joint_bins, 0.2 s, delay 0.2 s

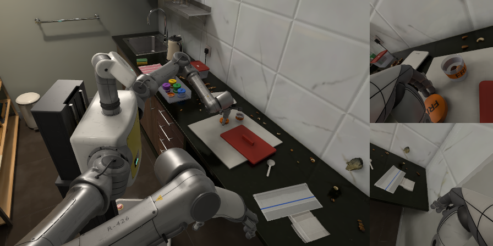R joints 76 122 -49 124 -73 71 -150, 402 -379 316, 0 0 -100, 100 0 0, 104, tips 9 -10 133, 25 112 135, 6 113 135, -11 113 131. L joints 65 78 -80 124 56 -100 138, 566 435 24, 1 2 -100, -26 -97 -2, 61, tips 12 -13 134, 26 -90 136, 7 -89 136, -11 -43 71. Torso joints 597. Base. Camera 291 -676 855, 3 79 -61, 100 0 4

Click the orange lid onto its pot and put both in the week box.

128 128 128 128 128 128 128 255 128 128 128 128 128 128 128 128 128 128 128 128 128 128 128 128 129 128 127 95 128 127 128 128 130 128 128 129 128 128 128 128 128 128 128 128
